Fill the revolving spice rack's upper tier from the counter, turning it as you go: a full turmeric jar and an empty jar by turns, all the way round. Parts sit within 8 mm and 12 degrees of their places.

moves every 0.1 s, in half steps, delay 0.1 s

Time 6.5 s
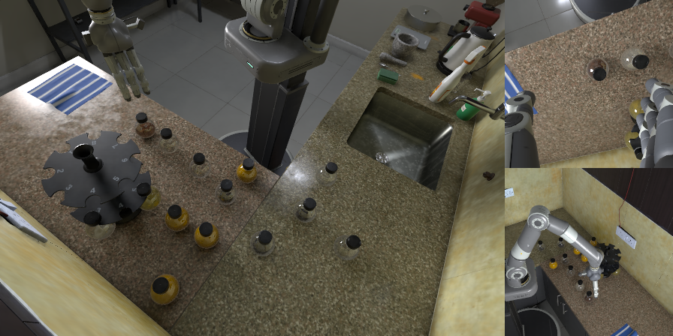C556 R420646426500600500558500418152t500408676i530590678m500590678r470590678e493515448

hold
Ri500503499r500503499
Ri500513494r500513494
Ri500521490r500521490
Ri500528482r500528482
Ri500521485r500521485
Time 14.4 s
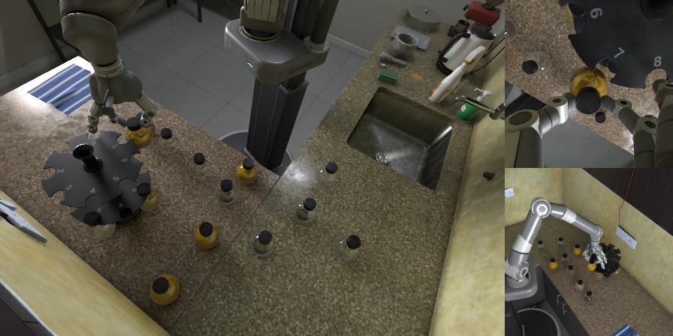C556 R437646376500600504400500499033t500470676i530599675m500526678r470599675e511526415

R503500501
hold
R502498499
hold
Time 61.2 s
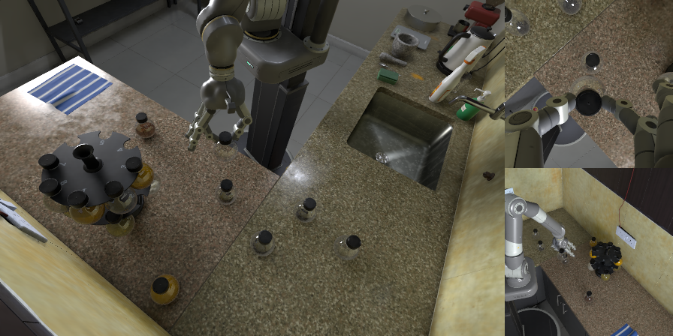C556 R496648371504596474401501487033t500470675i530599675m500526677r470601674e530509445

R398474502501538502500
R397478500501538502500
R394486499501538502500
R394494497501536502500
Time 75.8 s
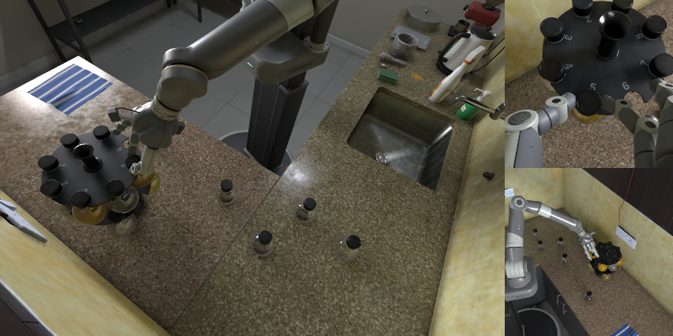C556 R445646344446583485472500596033t500469675i530595676m500526678r470600675e563551398

R499500498498506501500
R499500503
hold
hold
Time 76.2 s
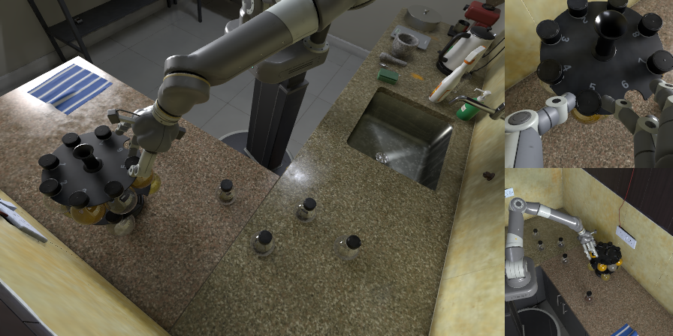C556 R445646343445582486475500597033t500469675i530595676m500526678r470600675e564554397

Rt500514496m500479493
R499500503t500507498m500490497
R501502502t500499500m500500501
R500502500t500498500m500501500
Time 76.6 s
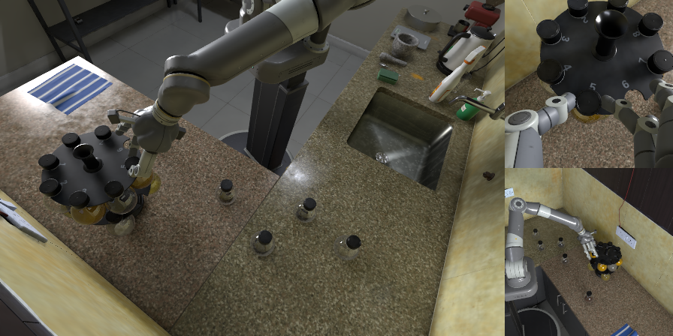C556 R445647343445582486475500597035t500469675i530595676m500527678r470600675e564554397

Rt500497500m500502500
Rt500496500m500503499
R500494500t500491500i500510495m500510499r500508495
R500480500t500482500i500519489m500518500r500514491
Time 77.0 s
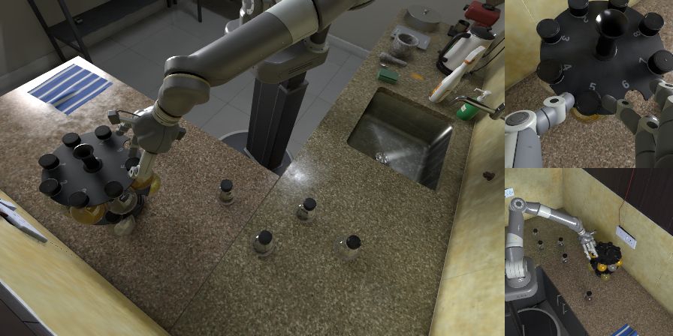C556 R445647343445582486475500597040t500466675i530595676m500529678r470600675e564554397

R501466502t500476500i500520488m500524500r500515490
R505466502502498499500i500519487m500521500r500515490
R515476500502494499500i500513490m500513500r500512490
R536488497499484498500r500509493
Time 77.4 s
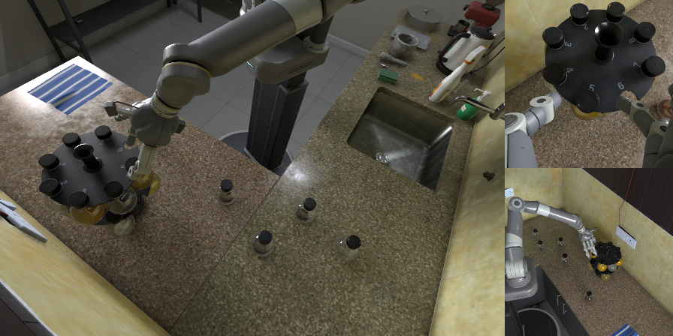C556 R447640343446583485473500596088t500443676i530619661m500555678r470619662e566550400

R560496497501474497500t500498500i500505496r500506495
R581502495501468497500i500503498
R594510491503462497500
R602516487502460495500
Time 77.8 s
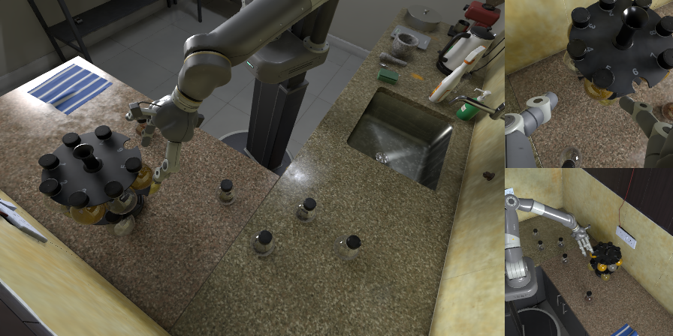C556 R461640342451584475454500589092t500441676i530624657m500556678r470625657e568541408

R601518486502462495500
R600520484505462496500
R603524480505462496500
R602526478504462494500
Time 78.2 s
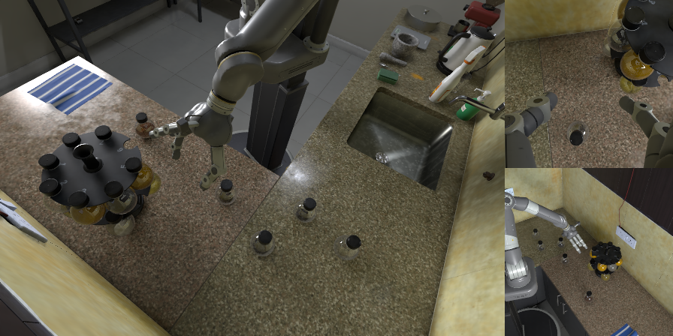C556 R487645338465586463427499568092t500441676i530624657m500556678r470624657e566528422

R599528477504464494500
R599528476505464496500
R602528474505462496500
R602528474505462496500
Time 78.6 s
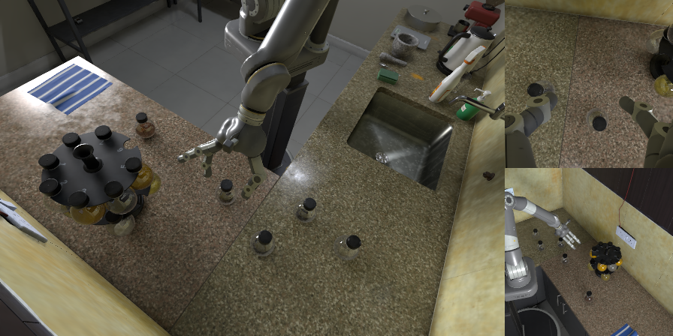C556 R511652332479588458410499544092t500441676i530624657m500556678r470624658e562525425

R599526476505464496500
R600526475505464496500
R602526474505462498500
R601526477505462498500
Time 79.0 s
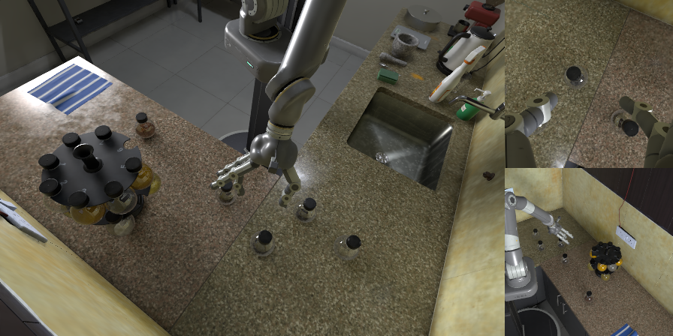C556 R531657327491590457402500521092t500441676i530624657m500556678r470624658e561525423

R601524477504462498500
R603522476504462498500
R603524476504464498500
R602524474504464498500
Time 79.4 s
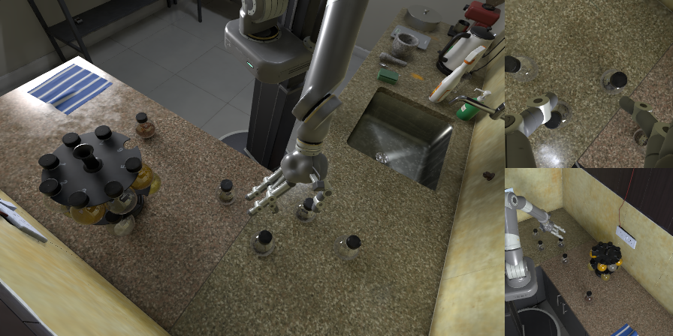C556 R554663322503592460400499491092t500441676i530624657m500556678r470624658e562529419

R602524474504464500500
R604524473504464500500e528538474
R604526473504464500500e529542472
R598526474504464500500e524544470
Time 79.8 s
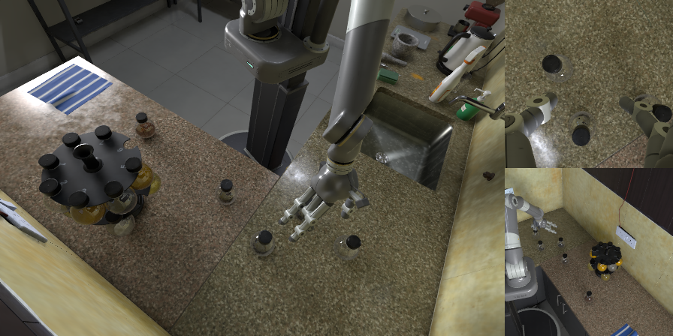C556 R578668316513593466407500464092t500441676i530624657m500556678r470624658e568536413

R590524475503466501500
R568518481502474499500
R547510488502484499500
R522504495500492500500
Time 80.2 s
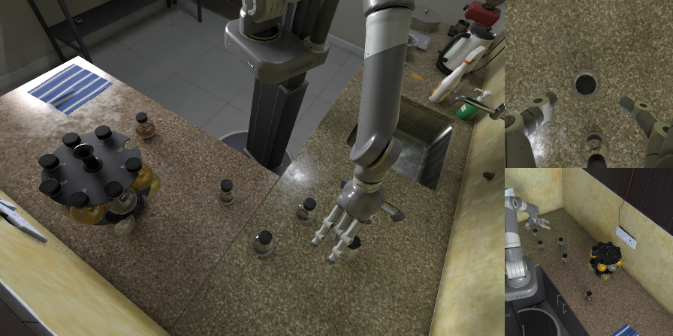C556 R597674311519594473418500443092t500441676i530624657m500556678r470624658e574547407

hold
R498498501
hold
hold
